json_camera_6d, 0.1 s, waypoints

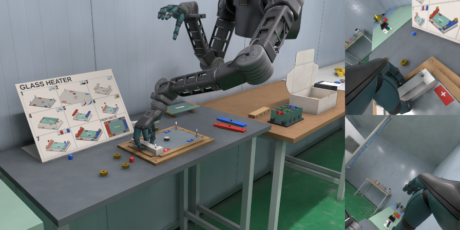R -8 -351 1375, -32 87 -38, -31 -48 -82, 96, tips 15 -12 123, 21 106 124, 4 106 125, -13 107 122. L -101 110 1302, 4 95 30, 75 -23 63, 32, tips 15 -21 125, 23 -68 125, 6 -68 126, -10 -43 56. Base. Camera 546, 0 -95 -31
{"right": {"position": [-0.008, -0.351, 1.375], "rotation": [0.898, 0.144, -0.416, -0.306, -0.476, -0.824], "gripper": 0.096, "thumb": [0.015, -0.012, 0.123], "index": [0.021, 0.106, 0.124], "middle": [0.004, 0.106, 0.125], "ring": [-0.013, 0.107, 0.122]}, "left": {"position": [-0.101, 0.110, 1.302], "rotation": [-0.664, -0.198, 0.721, 0.746, -0.228, 0.626], "gripper": 0.032, "thumb": [0.015, -0.021, 0.125], "index": [0.023, -0.068, 0.125], "middle": [0.006, -0.068, 0.126], "ring": [-0.010, -0.043, 0.056]}, "base": [0.000, 0.000, 0.000]}

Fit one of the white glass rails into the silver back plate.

{"right": {"position": [-0.008, -0.352, 1.375], "rotation": [0.895, 0.149, -0.421, -0.308, -0.477, -0.823], "gripper": 0.096, "thumb": [0.015, -0.012, 0.123], "index": [0.021, 0.106, 0.124], "middle": [0.004, 0.106, 0.125], "ring": [-0.013, 0.107, 0.122]}, "left": {"position": [-0.101, 0.111, 1.302], "rotation": [-0.663, -0.186, 0.725, 0.747, -0.231, 0.624], "gripper": 0.045, "thumb": [0.015, -0.014, 0.125], "index": [0.023, -0.079, 0.125], "middle": [0.006, -0.079, 0.126], "ring": [-0.010, -0.042, 0.058]}, "base": [0.000, 0.000, 0.000]}
